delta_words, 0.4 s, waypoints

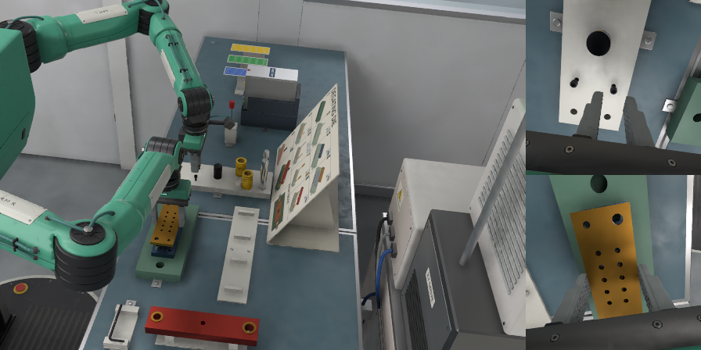R -164 987 1002, 2 100 -1, -100 2 9, 56. L -117 992 1237, 0 100 0, -9 0 -100, 25. Base. Camera 1070, 5 63 77, 100 -7 0

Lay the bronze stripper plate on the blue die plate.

R down 7 tipaway 0 close 10 L left 1 tipaway 0 B501499500
